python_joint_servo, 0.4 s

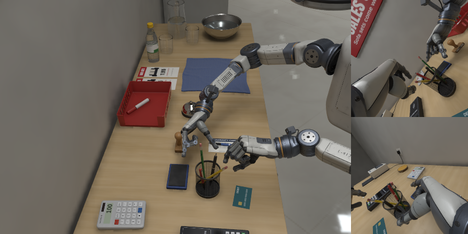R joints 6 70 -18 92 124 -22 7, 505 -291 111, 32 80 -52, 94 -34 5, 70, tips 15 -12 123, 15 104 124, 7 43 74, -10 40 66, -21 39 59. L joints 74 19 -91 101 3 -41 59, 505 -145 163, 59 -29 -76, -39 72 -58, 11, tips 15 -28 124, 15 -65 126, 6 -44 74, -10 -40 66, -22 -39 60. Torso joints 646. Camera 1027 299 888, -46 -63 -63, -78 63 -5
right.servo_j([0.096, 1.218, -0.318, 1.611, 2.163, -0.378, 0.128])
right.gripper.move(0.070)
right.move_thumb(0.015, -0.012, 0.123)
right.move_index(0.015, 0.104, 0.124)
right.move_middle(0.007, 0.043, 0.074)
right.move_ring(-0.010, 0.040, 0.066)
right.move_little(-0.021, 0.039, 0.059)
left.servo_j([1.288, 0.324, -1.587, 1.767, 0.051, -0.715, 1.026])
left.gripper.move(0.011)
left.move_thumb(0.015, -0.028, 0.124)
left.move_index(0.015, -0.065, 0.126)
left.move_middle(0.006, -0.044, 0.074)
left.move_ring(-0.010, -0.040, 0.066)
left.move_little(-0.022, -0.039, 0.060)
torso.move(0.646)

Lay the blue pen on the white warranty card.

right.servo_j([0.096, 1.219, -0.319, 1.612, 2.163, -0.377, 0.129])
right.move_index(0.015, 0.106, 0.124)
right.move_middle(0.007, 0.043, 0.073)
left.servo_j([1.217, 0.251, -1.582, 1.655, -0.039, -0.678, 1.036])
left.move_little(-0.021, -0.039, 0.059)
